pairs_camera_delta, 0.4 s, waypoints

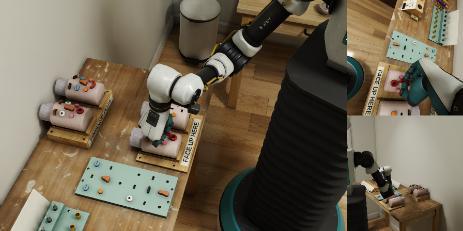R -24 56 1218, 23 25 94, -54 84 -9, 0, tips 18 36 106, 19 55 108, 7 44 64, -10 42 57, -22 41 52. Base. Camera 1107, 1 -62 -78

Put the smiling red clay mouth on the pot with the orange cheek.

position x=+14 y=-28 z=+8 rotation rx=-4.6 ry=-9.7 rz=-24.2 thumb thumb_x=+0 thumb_y=+4 thumb_z=-2 index index_x=+1 index_y=-4 index_z=-1 middle middle_x=+0 middle_y=+0 middle_z=+0 ring ring_x=+0 ring_y=-1 ring_z=+1 little little_x=+1 little_y=-1 little_z=+1 | base forward=+0 left=+0 turn_left=+0.0
